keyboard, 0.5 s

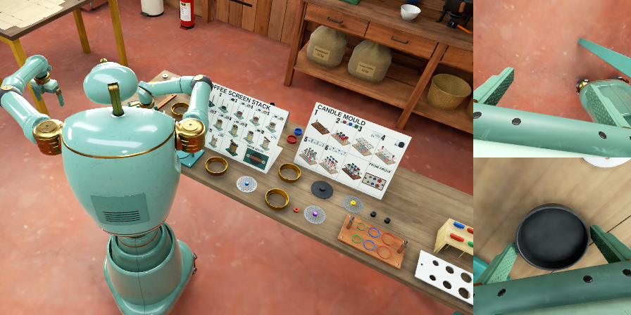R -343 1269 1355, 1 100 0, -48 0 88, 110. L -829 1208 1427, -1 100 0, 97 1 -23, 110. Base. Camera 1290, 5 74 67, 100 -7 0

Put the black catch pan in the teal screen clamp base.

R> f3 x40
